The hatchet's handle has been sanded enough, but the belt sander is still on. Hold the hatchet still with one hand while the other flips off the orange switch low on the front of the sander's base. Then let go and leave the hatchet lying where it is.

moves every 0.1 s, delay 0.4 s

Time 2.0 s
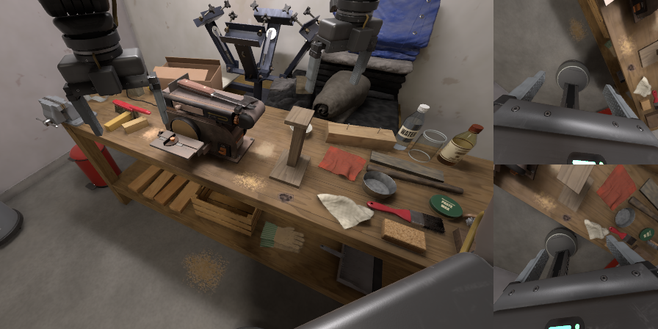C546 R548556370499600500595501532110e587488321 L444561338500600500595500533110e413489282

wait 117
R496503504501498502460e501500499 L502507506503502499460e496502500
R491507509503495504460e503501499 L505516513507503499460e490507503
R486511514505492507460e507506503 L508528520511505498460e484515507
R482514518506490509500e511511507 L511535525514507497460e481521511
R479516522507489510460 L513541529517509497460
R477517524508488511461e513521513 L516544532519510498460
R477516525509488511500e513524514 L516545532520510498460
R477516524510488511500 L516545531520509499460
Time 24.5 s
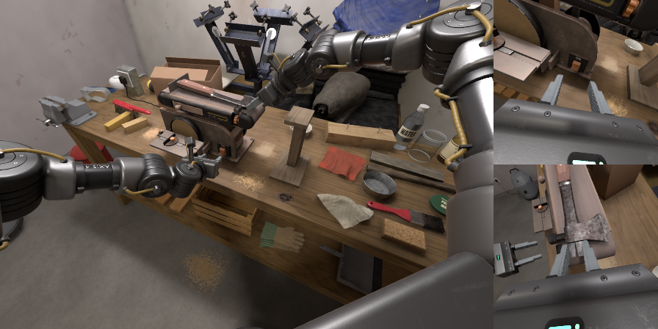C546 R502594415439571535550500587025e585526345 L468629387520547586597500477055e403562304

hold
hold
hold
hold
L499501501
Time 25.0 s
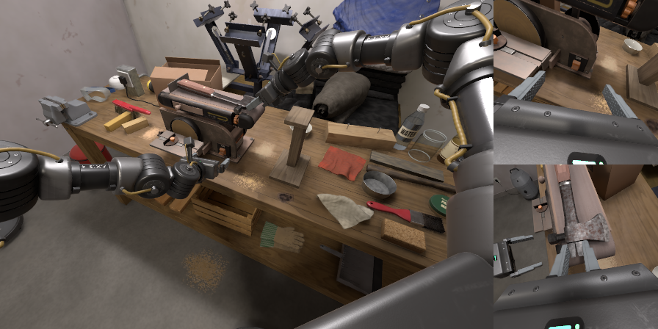C546 R502594415439571535550500587025e585526345 L468629387520547586597500477110e402561304

hold
hold
hold
hold
hold
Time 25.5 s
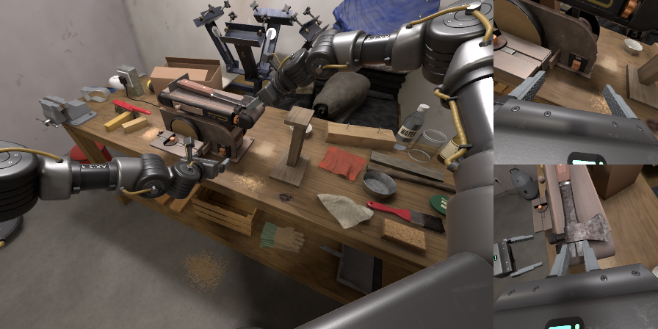C546 R502594415439571535550500587025e585526345 L468629387520547586597500477110e402561304

hold
hold
hold
hold
hold
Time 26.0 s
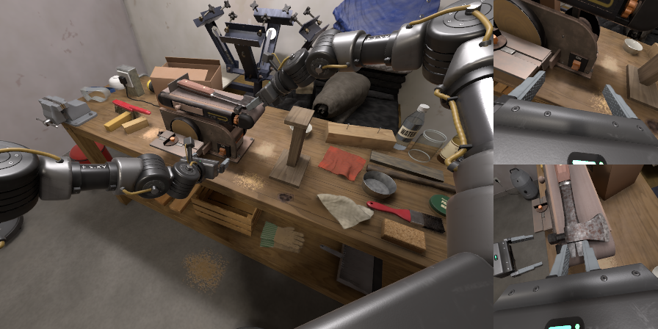C546 R502594415439571535550500587025e585526345 L468629387520547586597500477110e402562304

hold
hold
hold
R499500500500500500521
hold
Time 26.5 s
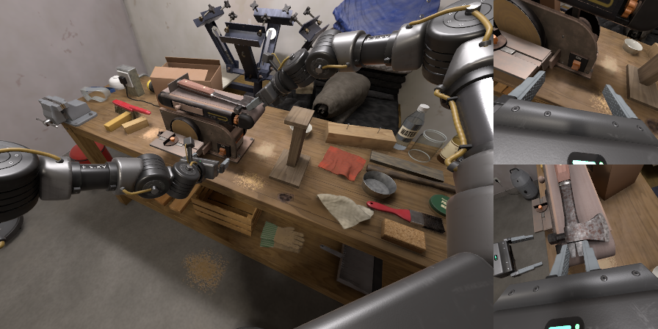C546 R502594415439571535550500587025e585526345 L468629387520547586597500477110e402562304

hold
R499501500
hold
hold
R502499500
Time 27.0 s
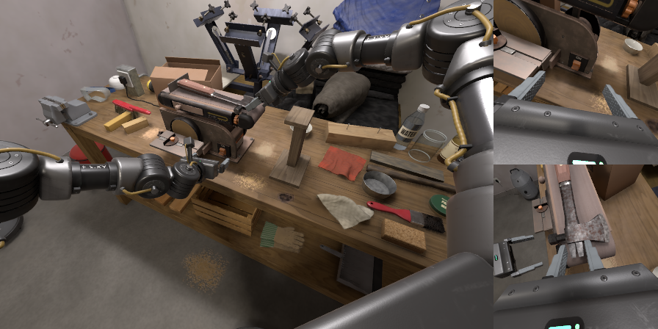C546 R502594415438571535550500587041e585526345 L468629387520547586597500477110e402562304

R505495497
R510488494
R516477489
R522467484500499500540 L500499499
R524461481500500500540
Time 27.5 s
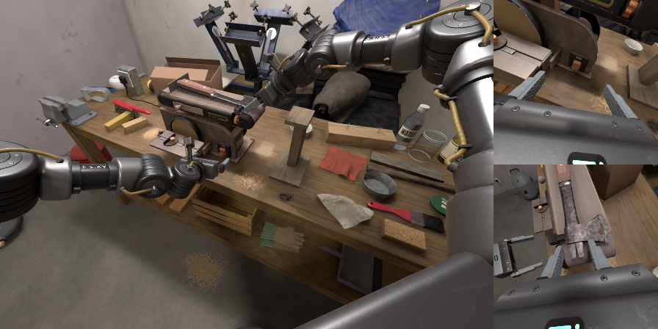C546 R502594415439571535550500587046e585526345 L468629387520547586597500477110e402562304

R523460481500500500540
R517467485500500500540
R512477489500499500538
R507488495
hold
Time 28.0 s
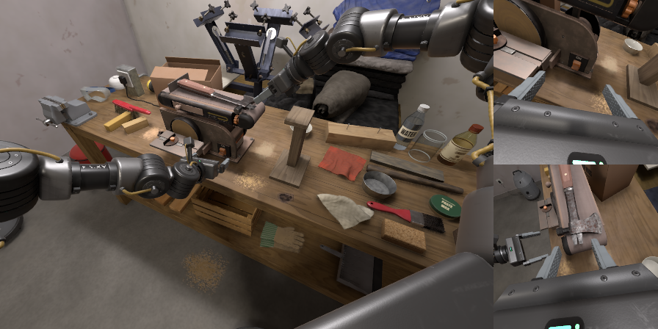C546 R511581409438570535550500587065e595519339 L468629387520547586597500477110e402562304

R500500500
hold
hold
hold
hold
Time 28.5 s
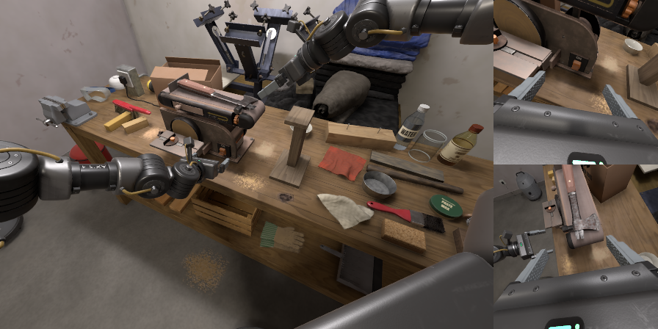C546 R516573405438570535549500587110e601514334 L468629387520547586597500477110e402561304

hold
hold
hold
hold
hold
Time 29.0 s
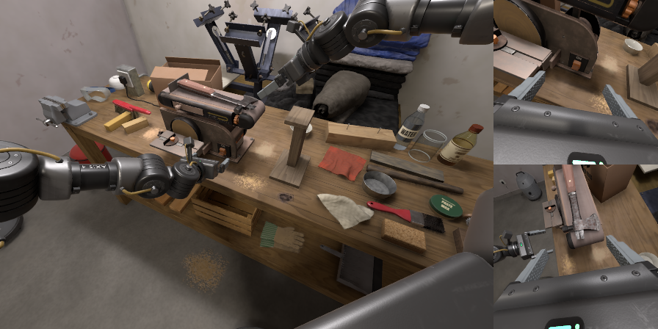C546 R516573405438570535549500587110e601514334 L468629387520547586597500477110e402561304

hold
hold
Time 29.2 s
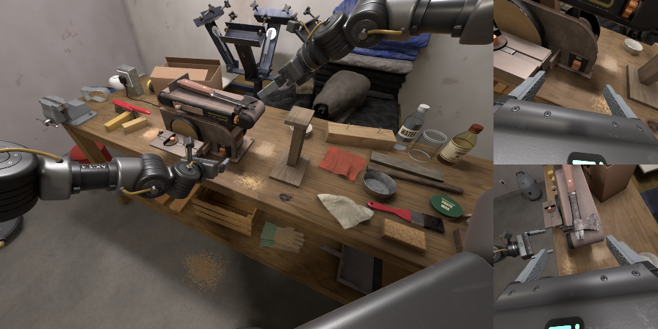C546 R516573405438570535549500587110e601514334 L468629387520547586597500477110e402561304

hold
hold
hold
hold
hold
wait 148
done
